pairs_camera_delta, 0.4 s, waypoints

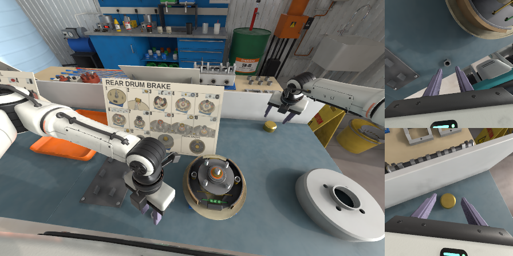R 435 -54 673, 24 39 89, 81 43 -40, 80. L -130 271 404, -15 83 54, 86 38 -35, 42. Base. Head 6 47. Camera 538, 0 -68 -73

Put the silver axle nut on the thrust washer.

R: position x=+0 y=+0 z=+1 rotation rx=+0.1 ry=+0.0 rz=+0.1 | L: position x=+0 y=+23 z=+33 rotation rx=-0.2 ry=+0.3 rz=-0.3
